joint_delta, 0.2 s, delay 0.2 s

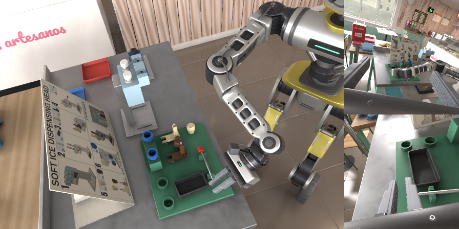R joints 84 7 -98 76 -148 90 101, 614 -54 61, 73 -37 -57, -45 -89 1, 16. L joints 32 54 40 112 -63 88 -8, 348 337 395, 59 -80 -7, -80 -60 8, 110. Torso joints 390. Camera 895 131 833, -41 -48 -78, -66 75 -11

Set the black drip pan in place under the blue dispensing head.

R511523476526514500525500 L494493505504498502498500 T504
